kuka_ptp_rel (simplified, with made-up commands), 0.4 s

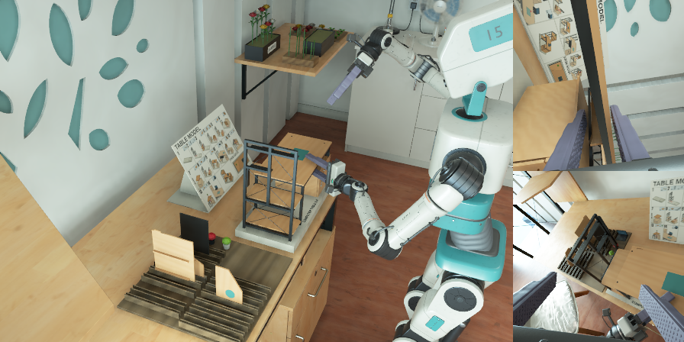R joints 97 47 -61 104 102 -73 -131, 505 -72 503, 38 65 -66, 35 -76 -55, 128. L joints 30 7 -66 83 -59 -34 -1, 590 -121 199, 88 -47 0, 0 0 100, 38. Torso joints 380. Base. Camera 70 1590 1248, 34 -78 -52, -91 -41 2

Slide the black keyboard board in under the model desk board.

L: PTP_REL {A1 -1.21, A2 1.44, A3 -0.23, A4 2.74, A5 0.35, A6 -0.86, A7 -0.99}
